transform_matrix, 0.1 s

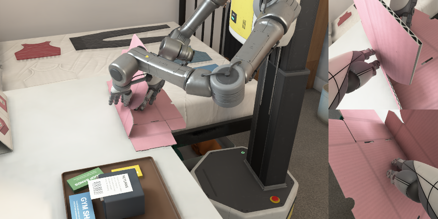R 472 20 787, -11 -13 -99, 84 52 -16, 40, tips 30 104 101, 29 155 104, 5 166 110, -19 156 106. L 635 212 846, -3 20 -98, -10 97 20, 40, tips 30 -104 101, 31 -156 103, 5 -166 110, -19 -157 106. Base. Camera 779 1400 1578, -20 -84 -51, -97 23 1
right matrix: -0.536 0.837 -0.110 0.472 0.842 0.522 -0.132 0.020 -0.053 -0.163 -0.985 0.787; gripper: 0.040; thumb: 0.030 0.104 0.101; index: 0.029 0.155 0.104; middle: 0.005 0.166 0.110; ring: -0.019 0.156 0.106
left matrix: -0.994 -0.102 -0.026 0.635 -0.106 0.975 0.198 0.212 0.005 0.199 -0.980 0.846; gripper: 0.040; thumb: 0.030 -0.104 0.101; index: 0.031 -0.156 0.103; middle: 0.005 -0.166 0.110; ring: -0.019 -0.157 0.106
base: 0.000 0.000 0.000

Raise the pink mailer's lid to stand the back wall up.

right matrix: -0.537 0.827 -0.168 0.468 0.842 0.514 -0.164 0.017 -0.049 -0.230 -0.972 0.779; gripper: 0.025; thumb: 0.031 0.105 0.102; index: 0.029 0.155 0.105; middle: 0.006 0.144 0.129
left matrix: -0.993 -0.114 -0.027 0.665 -0.117 0.972 0.204 0.217 0.003 0.205 -0.979 0.848; gripper: 0.039; thumb: 0.030 -0.105 0.101; index: 0.031 -0.154 0.105; middle: 0.005 -0.166 0.109; ring: -0.019 -0.157 0.105
